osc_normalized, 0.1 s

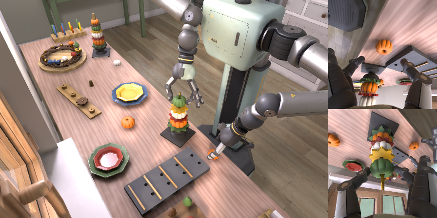R 449 50 211, 36 21 -91, -53 85 -1, 51, tips 0 -36 145, 23 89 140, 0 33 146, -23 78 145. L 424 236 62, 16 -40 -91, 93 38 0, 86, tips 0 53 145, 23 -103 129, 0 -50 147, -23 -102 129. Base. Camera 977 560 839, -48 -55 -68, -75 66 -1

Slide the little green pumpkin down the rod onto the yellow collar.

[-0.001, 0.000, -0.026, 0.000, 0.000, 0.000, 0.42, 0.000, 0.000, 0.000, 0.000, 0.000, 0.000, 0.000, 0.000, 0.000, 0.000, 0.000, 0.000, 0.000, 0.000, 0.000, 0.000, 0.000, 0.000, -0.37, 0.000, 0.000, 0.000, 0.000, 0.000, 0.000, 0.000, 0.000, 0.000, 0.000, 0.000, 0.000, 0.000, 0.000, 0.000]
